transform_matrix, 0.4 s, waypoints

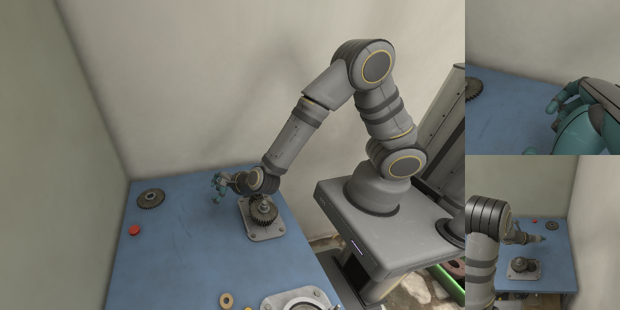R 513 -141 87, 63 -6 -78, -9 -100 0, 28, tips 13 11 91, 13 68 91, 5 37 62. Base. Camera 554 322 586, -18 -78 -60, -97 23 -1
matrix: 0.775 -0.090 0.626 0.513 -0.069 -0.996 -0.058 -0.141 0.628 0.002 -0.778 0.087; gripper: 0.028; thumb: 0.013 0.011 0.091; index: 0.013 0.068 0.091; middle: 0.005 0.037 0.062
base: 0.000 0.000 0.000

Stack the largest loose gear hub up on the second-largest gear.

matrix: 0.752 0.244 0.613 0.650 0.191 -0.970 0.151 -0.219 0.631 0.004 -0.776 0.048; index: 0.014 0.068 0.091
